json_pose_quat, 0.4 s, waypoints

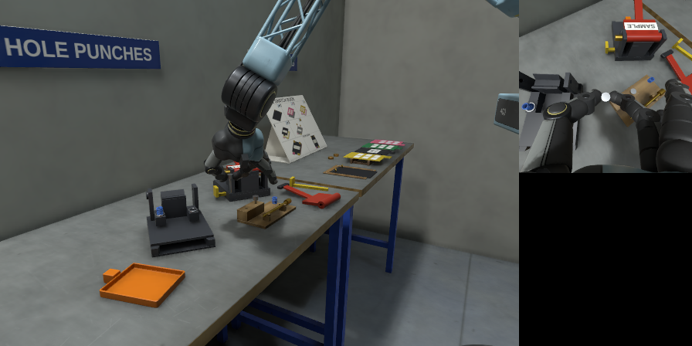R 809 131 137, 38 -55 -75, -82 -57 1, 10, tips 0 -18 175, 30 107 171, 0 16 178, -30 107 169. Base. Camera 488 941 378, 28 -92 -26, -96 -29 -1
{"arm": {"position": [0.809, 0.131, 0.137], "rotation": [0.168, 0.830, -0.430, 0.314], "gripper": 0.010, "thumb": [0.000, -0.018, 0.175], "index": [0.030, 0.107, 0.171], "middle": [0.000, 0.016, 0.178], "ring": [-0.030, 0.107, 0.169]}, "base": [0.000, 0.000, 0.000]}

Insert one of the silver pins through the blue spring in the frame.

{"arm": {"position": [0.882, 0.196, 0.156], "rotation": [0.187, 0.810, -0.465, 0.305], "gripper": 0.000, "thumb": [0.000, -0.008, 0.172], "index": [0.030, 0.102, 0.173], "middle": [0.000, 0.001, 0.172], "ring": [-0.030, 0.096, 0.176]}}
